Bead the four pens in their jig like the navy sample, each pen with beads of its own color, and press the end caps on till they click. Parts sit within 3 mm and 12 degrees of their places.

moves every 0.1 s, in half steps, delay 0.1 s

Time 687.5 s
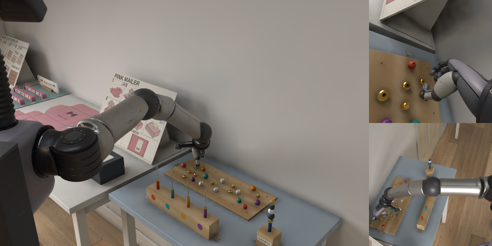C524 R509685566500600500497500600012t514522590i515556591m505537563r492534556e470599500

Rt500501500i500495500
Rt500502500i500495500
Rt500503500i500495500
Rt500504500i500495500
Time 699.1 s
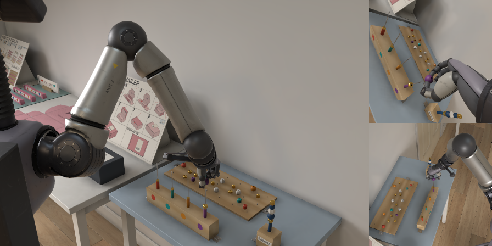C524 R513647477500600500539500592008t514524590i515552592m506537559r492534553e466544469

hold
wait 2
R497510499
R497522499499500503500
R499524498e527512495
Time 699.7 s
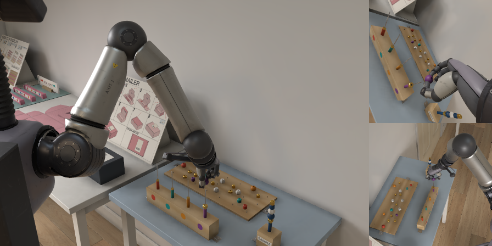C524 R513648477500600500539500592008t514524590i515552592m506537559r492534553e467544469

R500520500
R500514500
R498516501
R497530499
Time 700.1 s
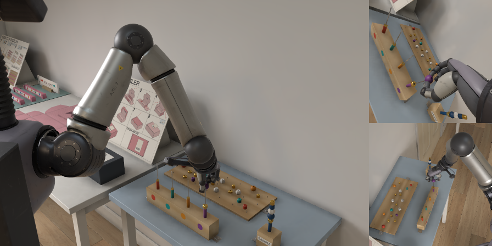C524 R513651477499600500539501592008t514524590i515552592m506537559r492534553e470546469

R499548498
R499560498
R500562500
R498548501
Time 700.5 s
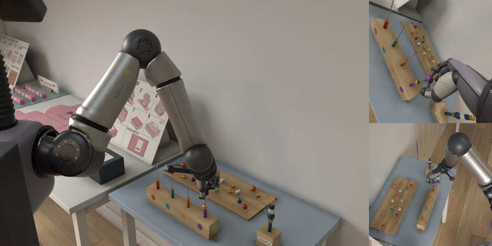C524 R513659477499600500539501592008t514524590i515552592m506537559r492534553e477551470

R498530501
R497514499
hold
hold
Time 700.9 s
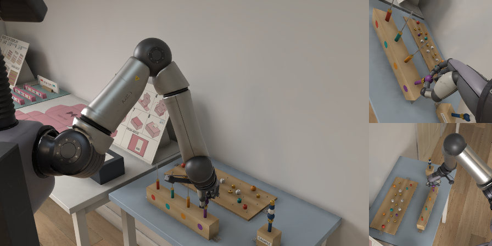C524 R513664477499600500539501592008t514524590i515552592m506537559r492534553e480554470

hold
R498500501
R498502501i500499500
Rt500499500i500501500
R497496499t500497500i500502500
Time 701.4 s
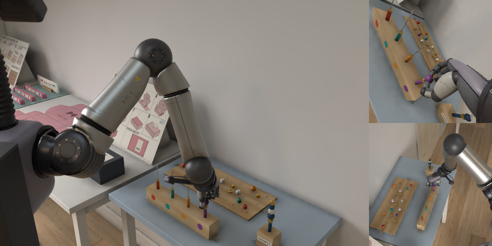C524 R513665477499600500539501592008t514524590i515552592m506537559r492534553e480554470

R497480499t500496500i500503500
R498456501t499495500i499504500
R498422505t499493500i499509499m500500501r500500501
R499398516500498500500t499496500m500500502r500500502
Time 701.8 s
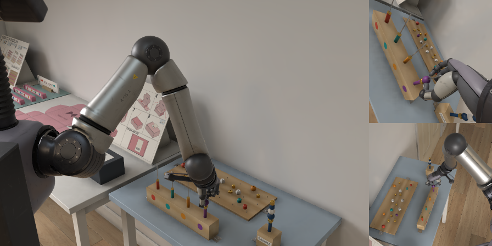C524 R513659477499600500539501592017t514518590i514558592m505537560r492534553e476550470

R506406546500494500500t500498500i499506500
R513436579499492498500m500500502r500500502
R519486605499488498500
R523528616499488498500
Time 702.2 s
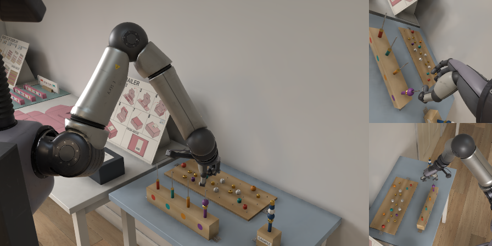C524 R515648487500600499535501594022t514516590i513563592m505537562r492534555e466545472

R523560616502488499500
R520574611502490499500
R519584605502490499500
R519590600502490499500
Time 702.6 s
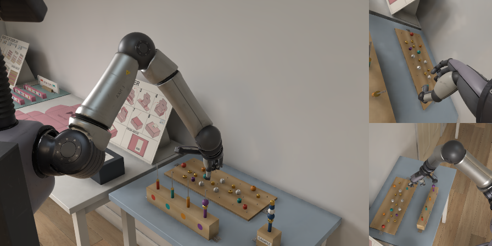C524 R519658505500600499529501596022t514516590i513563592m505537562r492534555e471555480

R522594596502490499500
R524594591502492499500
R521584577
R519570560
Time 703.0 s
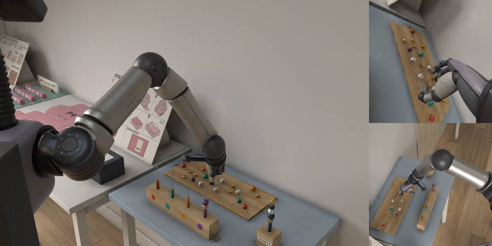C524 R523674521500600499524501597022t514516590i513563592m505537562r492534555e478570487

R514548540502498499500
R509530522
R505514511
R502506504
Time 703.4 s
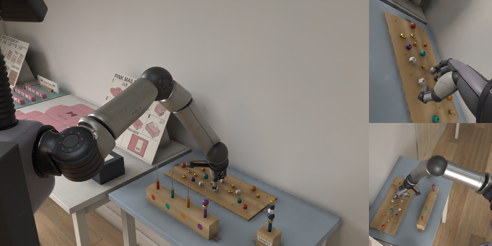C524 R525680526500600500523500597022t514516590i513563592m505537562r492534555e480577489

hold
hold
hold
R499522498t501504500i501496500
R501542497t501505500i501495500
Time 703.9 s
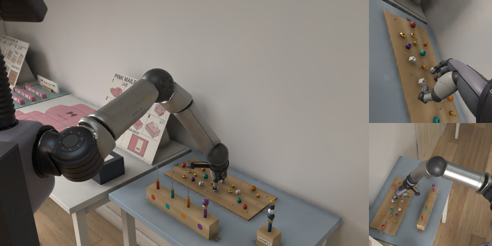C524 R525681526500600500523500597022t514516590i513563592m505537562r492534555e480578489

R501544497i501495500
R499530498i500495500
Ri500495500
Rt500502500i501495500
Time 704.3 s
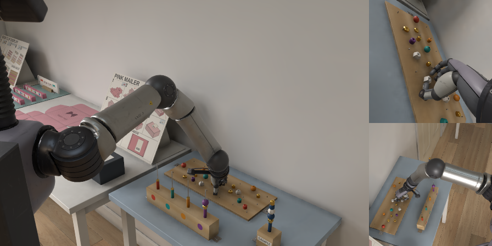C524 R526687526500600500523500597013t514521590i514557592m505537562r492534555e482583490

R497500499t500503500i501495500
Rt500503500i501495500
Rt500504500i500495500
Rt500502500i500499500
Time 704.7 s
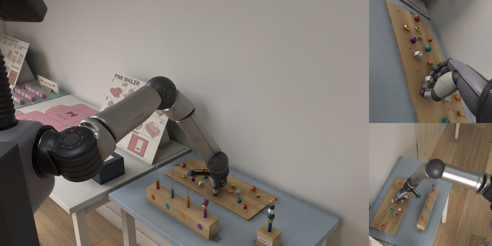C524 R525688526500600500523500597007t515524591i515551592m505537562r492534555e482583490

Rt500500499i500499499m500500499r500500499
R497496499m500500498r500500498
R497488499t500501499i500497499
R498474496m500500498r500500498
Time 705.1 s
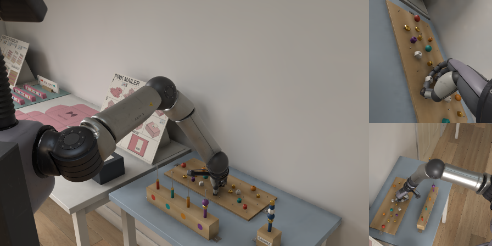C524 R525687526500600500523500597008t514524590i515551592m506537561r492534554e482583490

R496454488500502500500
R493438477
R487424457500506500500
R482416438500508500500
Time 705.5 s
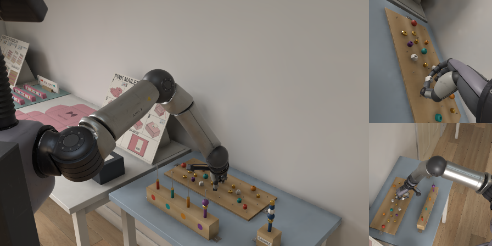C524 R525679523500600500524500597007t515524590i515550592m506537559r492534553e480575488

R478416421500510500500
R475418412500510500500
R475422407500510500500
R474426405498510501500
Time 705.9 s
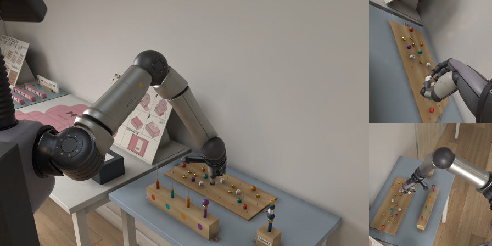C524 R522666510500600500530499595007t515524590i515550592m506537559r492534553e476561482

R473430404498510501500
R472432400498510501500
R471436398500510500500
R471440398500508500500
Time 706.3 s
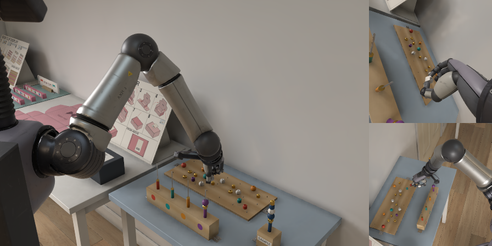C524 R518655494500600500535500594007t515524590i515550592m506537559r492534553e470550475

R473450406500506500500
R477462420500504500500
R483476439
R488486459498502501500
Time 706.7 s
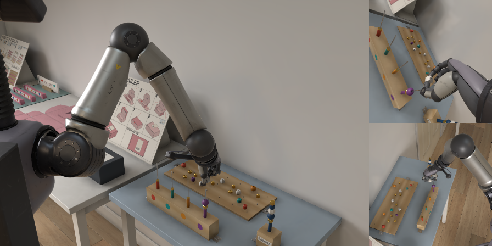C524 R514648480501600500538499593007t515524590i515550592m506537559r492534553e466544469

R493494477
hold
hold
hold
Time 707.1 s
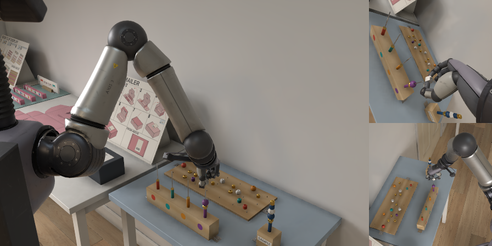C524 R513647477500600500538500592007t515524590i515550592m506537559r492534553e466544469

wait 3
R498512501504500498500
R496522502505500497500
R496526500
R497520499504500498500
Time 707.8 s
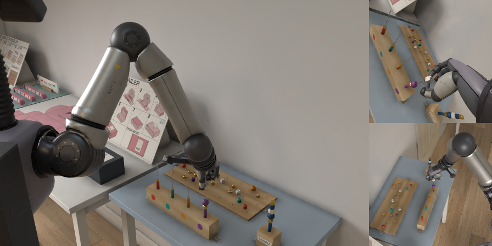C524 R513650477501600502538498592007t515524590i515550592m506537559r492534553e469545468

R497516499
R498516501
R498534501
R498550501
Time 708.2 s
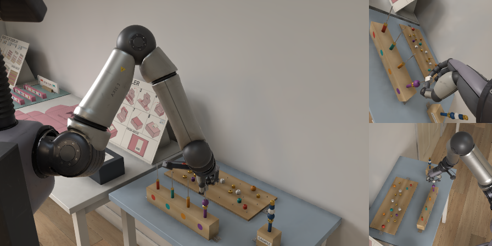C524 R513653477501600503538497592007t515524590i515550592m506537559r492534553e472547468

R498550501
R498534501
R498516501
hold
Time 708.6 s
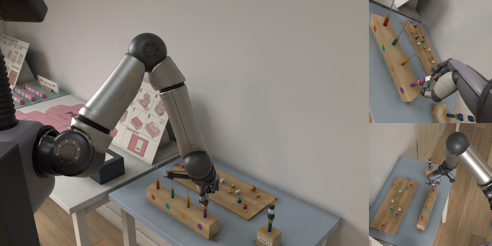C524 R513660477501600503538497592007t515524590i515550592m506537559r492534553e477551469

hold
hold
R500500500
Ri500499500
R498500501t500499500i500501500
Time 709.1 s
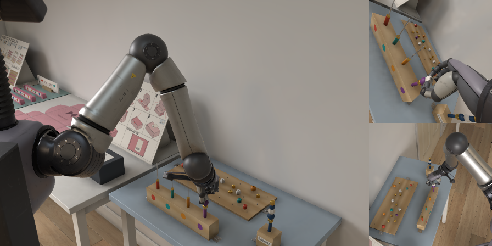C524 R513660477501600503538497592007t515524590i515550592m506537559r492534553e478551469

R498496501t500497500i500502500
R497480499t500496500i500503499
R496456502t499495500i499504500
R495422512500502500500t499496500i499508500m500500501r500500501
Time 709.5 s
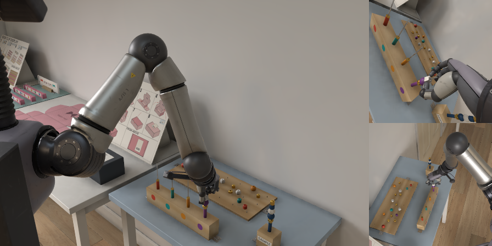C524 R513658477501600503538497592013t514520590i515554592m506537559r492534553e476550469

R492398529500506500500t499499500i499507500m500500502r500500502
R487404563498514501500
R481432595498522501500m500500502r500500502
R478476621498526501500
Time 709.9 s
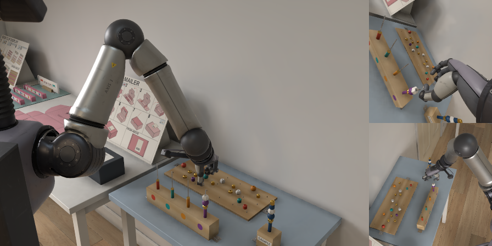C524 R512644485501600502544498590017t513519590i514561592m506537561r492534555e460542470

R479514630498528501500
R479544630498528501500
R478562628500528500500
R478572624500528500500
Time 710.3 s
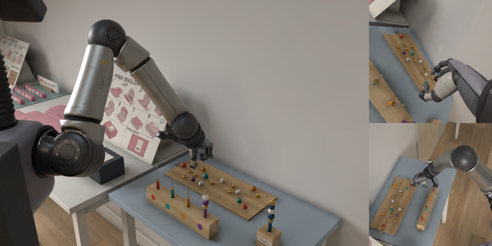C524 R509648506501600500557499582017t513519590i514561592m506537562r492534555e451547481

R478580619500526500500
R482586615501524502500
R482592610501522502500
R485596607501522502500
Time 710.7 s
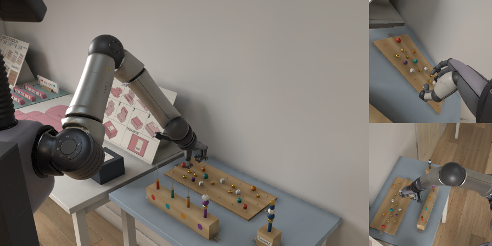C524 R506662525500600500568500573017t513519590i514561592m506537562r492534555e448559494

R488596600500522500500
R493584584500516500500
R497570564500510500500
R502548539
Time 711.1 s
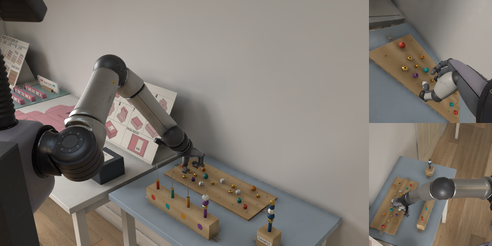C524 R505676540500600499575501566017t513519590i514561592m506537562r492534555e448574502

R505532522
hold
hold
hold
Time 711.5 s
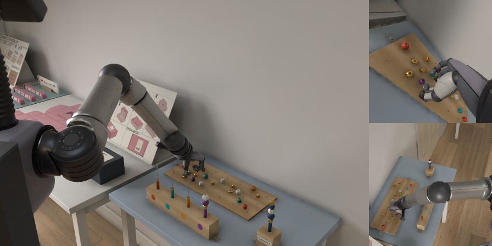C524 R506681543500600500576501565017t513519590i514561592m506537562r492534555e450578503

hold
R498522501t501504500i501495499
R498544501t501505500
R498546501i501495500
R498532501i500495500
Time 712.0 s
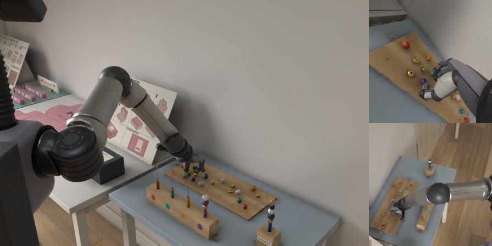C524 R506685543500600500576501565012t514522590i515556591m506537562r492534555e449583505

R497514499i500496500
Rt500501500i500495500
Rt500502500i500495500
Rt500503500i500495500
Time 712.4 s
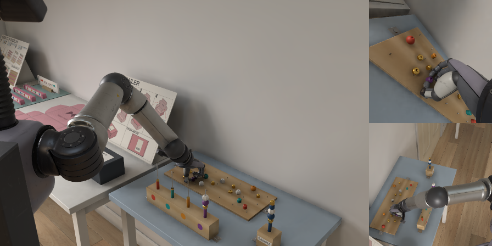C524 R506688543500600500576500565007t514524590i515551592m506537562r492534555e449585505

Rt500504500i500495500
Rt500500499i500499500
Rt500500499i500499499m500500499r500500499
R499496498m500500498r500500498
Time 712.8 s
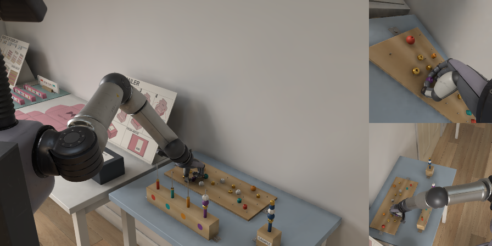C524 R506688543500600500576500565005t514525590i515548592m506537562r492534555e449585505

R499488498t500502500i500498499
R498474496m500500498r500500498
R500456487e489464492
R501442470502496499500e491448487
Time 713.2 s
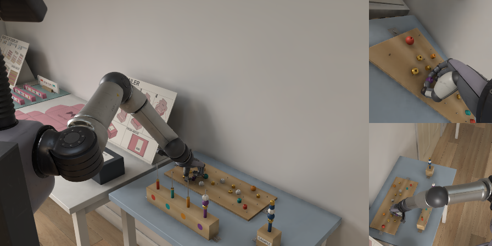C524 R506686543500600500576500565004t514525591i515548592m506537560r492534553e449583505

R503430445502490499500t501502499e494434479
R507424420500482500500e503424471
R508426402500478500500e508424467
R510428392500476500500
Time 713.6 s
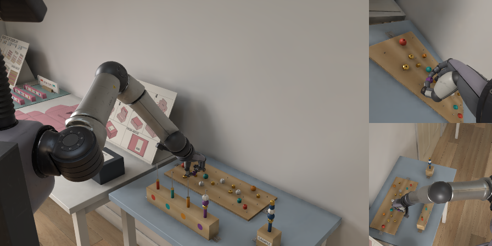C524 R507675534500600500572500570004t515526590i515548592m506537559r492534553e448572501

R508432388500476500500
R509434385500476500500
R509438385498476501500
R509440385498476501500e531446451
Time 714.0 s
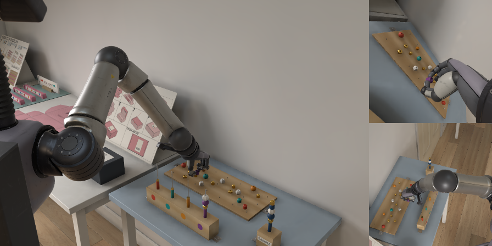C524 R509664516501600501561499579004t515526590i515548592m506537559r492534553e452561494

R508442384498476501500e533450450
R508444384500476500500e535456449
R508446384500476500500e538458447
R508450384500476500500e538464447
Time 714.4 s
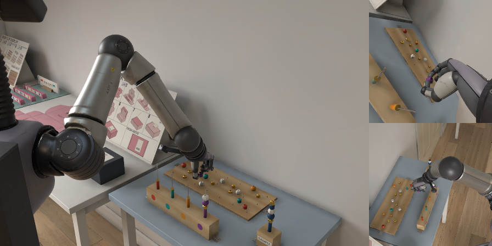C524 R511655498501600500550499587004t515526590i515548592m506537559r492534553e457553486

R509456394498478501500
R506466410498482501500
R505478435
R502490456
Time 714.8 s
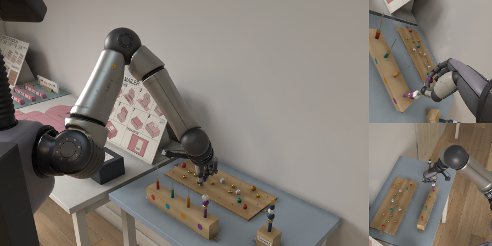C524 R513648481500600500540500592004t515526590i515548592m506537559r492534553e463549479

hold
hold
hold
hold
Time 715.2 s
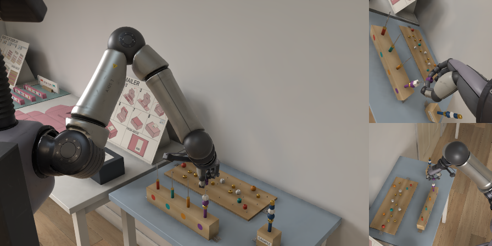C524 R513647477500600500538500592004t515526590i515548592m506537559r492534553e464549478

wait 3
R498510501502500495500
R496522502504500491500
R496524500504500491500
R496520502
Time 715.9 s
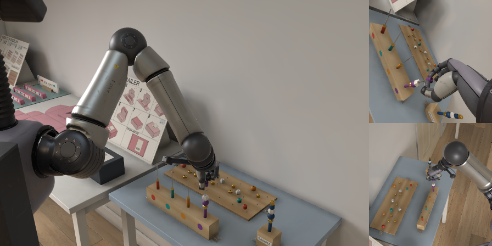C524 R513650477503600501538497592004t515526590i515548592m506537559r492534553e466550478

R498516501
R498516501
R497520499
R497524499
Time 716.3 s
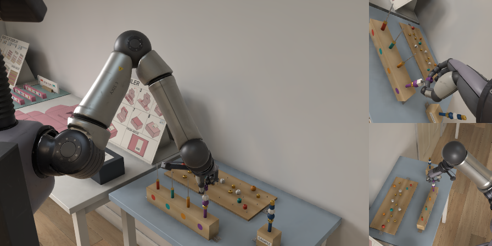C524 R513653477505600502538497592004t515526590i515548592m506537559r492534553e468551478

R497524499
R498518501
hold
hold
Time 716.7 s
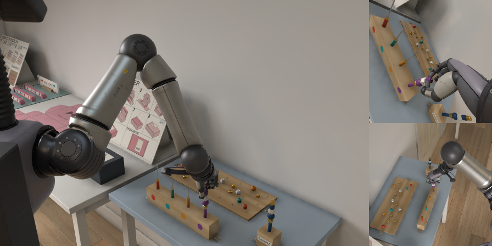C524 R513657477505600502538497592004t515526590i515548592m506537559r492534553e471553479

hold
hold
R498500501t499501500
R498502501t500501500i500499500
Rt500498500i500502500
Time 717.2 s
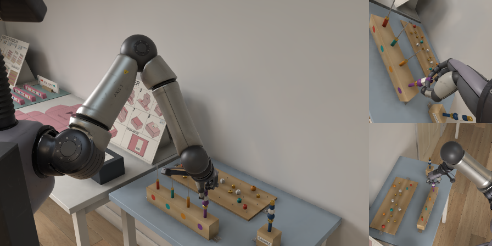C524 R513657477504600502538497592004t514526591i515548592m506537559r492534553e471554479

R499496498t500497500i499503500
R497478499t500496500i499504500
R498458505t500492501i499510500m500500501r500500501
R501436529t499496500m500500502r500500502
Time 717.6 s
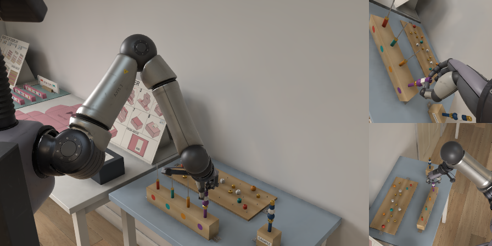C524 R513655478504600502538496592012t515521591i515554592m506537560r492534553e469552479

R505426558498500501500
R509450592499500503500m500500502r500500502
R512488615
R514528625499500503500
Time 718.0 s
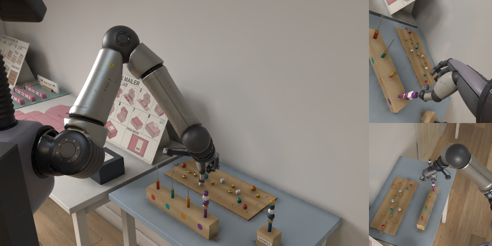C524 R514646489503600501538498592017t514519591i514560592m506537562r492534555e459549481

R515552627499500503500
R515566622
R513574619501500502500
R513582614501500502500
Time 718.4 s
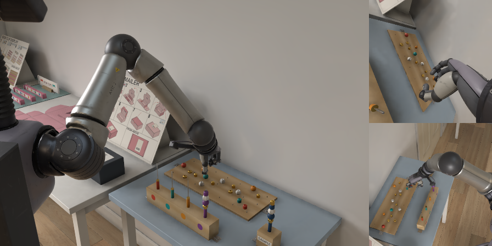C524 R517656510502600500538499592017t514519591i514560592m506537562r492534555e461557488

R514586612e526586547
R517590608499500503500e527592545
R519590603
R518580585
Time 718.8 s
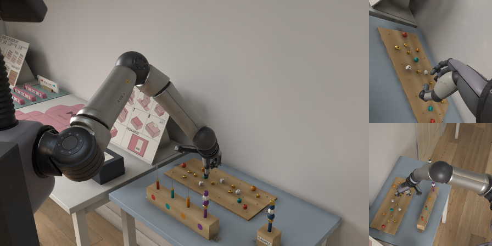C524 R520670528500600500538500593017t514519591i514560592m506537562r492534555e465571496

R517568565
R514546540
R510530524
hold
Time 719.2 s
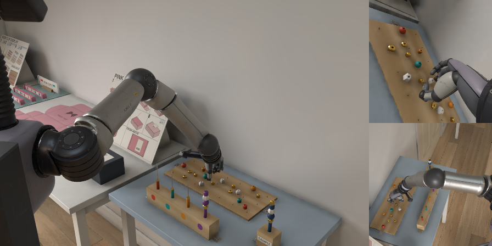C524 R523680537500600500538500592017t514519591i514560592m506537562r492534555e468581498

hold
R500500500
hold
hold
hold
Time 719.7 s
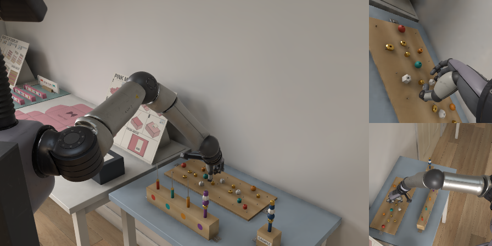C524 R523681537500600500538500592017t514519591i514560592m506537562r492534555e469583498

hold
R499524498t501505500i501494500
R499546498
R499548498i501494500
R499532498t500502500i500494500
Ri500495500
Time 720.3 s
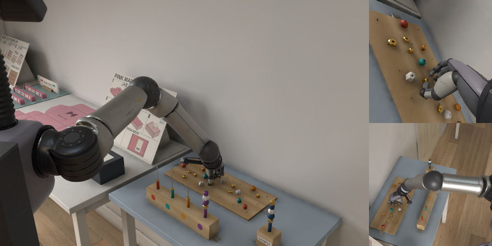C524 R523687537500600500538500592009t514523591i515553592m506537562r492534555e470588499

Rt500502500i500494500
Rt500503500i501494500
Rt500504500i501494500
Rt500500499i500498498
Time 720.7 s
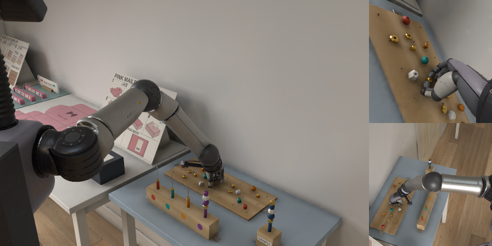C524 R523688537500600500538500592004t514525591i515547593m506537562r492534555e470588499

Rt500500499i500499498m500500499r500500499
Rm500500498r500500498
Rt500502499
R498488501m500500498r500500498
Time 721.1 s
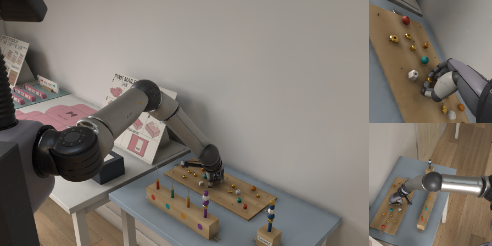C524 R523688537500600500538500592005t514525591i515547592m506537561r492534554e470588499

R499474498
R496456488
R493440472
R488426441
